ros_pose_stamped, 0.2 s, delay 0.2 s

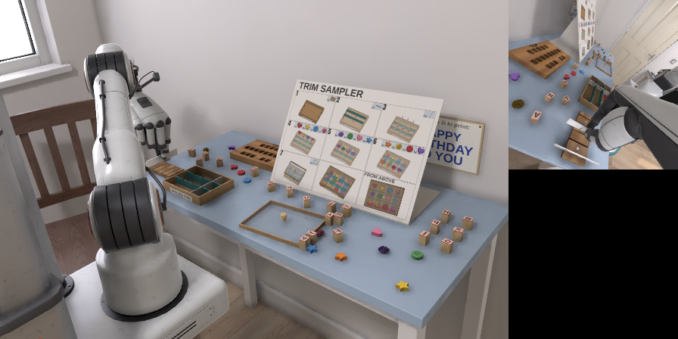R 453 467 65, -1 0 -100, -9 -100 0, 0, tips 21 57 176, 23 75 178, 9 62 95, -14 58 84, -30 58 76. Base. Camera -289 -693 623, 63 64 -43, 68 -73 -8
pose: {position: {x: 0.4527, y: 0.4665, z: 0.0649}, orientation: {x: -0.999, y: 0.046, z: 0.006, w: 0.001}}
gripper: {position: 0.0000}
thumb: {thumb_x: 0.0214, thumb_y: 0.0568, thumb_z: 0.1761}
index: {index_x: 0.0233, index_y: 0.0750, index_z: 0.1784}
middle: {middle_x: 0.0087, middle_y: 0.0624, middle_z: 0.0949}
ring: {ring_x: -0.0137, ring_y: 0.0577, ring_z: 0.0842}
little: {little_x: -0.0301, little_y: 0.0577, little_z: 0.0761}
base: {forward: 0.0000, left: 0.0000, turn_left: 0.000}

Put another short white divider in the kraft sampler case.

pose: {position: {x: 0.4496, y: 0.4189, z: 0.0723}, orientation: {x: -0.999, y: 0.046, z: 0.011, w: -0.014}}
thumb: {thumb_x: 0.0225, thumb_y: 0.0656, thumb_z: 0.1734}
index: {index_x: 0.0252, index_y: 0.0655, index_z: 0.1747}
middle: {middle_x: 0.0087, middle_y: 0.0634, middle_z: 0.0896}
ring: {ring_x: -0.0148, ring_y: 0.0601, ring_z: 0.0797}
little: {little_x: -0.0304, little_y: 0.0590, little_z: 0.0720}
base: {forward: 0.0002, left: 0.0001, turn_left: 0.000}
